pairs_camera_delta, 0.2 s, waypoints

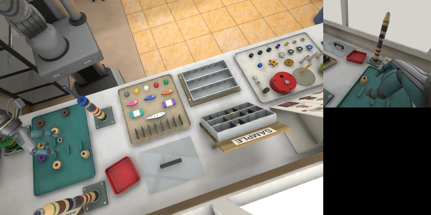R -359 120 567, 53 16 83, 30 89 -36, 24, tips 13 14 105, 13 65 106, 5 37 62. Base. Camera 1419, -6 -35 -93

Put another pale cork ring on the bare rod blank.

position x=-36 y=+50 z=+24 rotation rx=+0.5 ry=+4.5 rz=+12.2 grip=-1 thumb thumb_x=+0 thumb_y=+0 thumb_z=+0 index index_x=+0 index_y=+0 index_z=+0 middle middle_x=+0 middle_y=+0 middle_z=+0
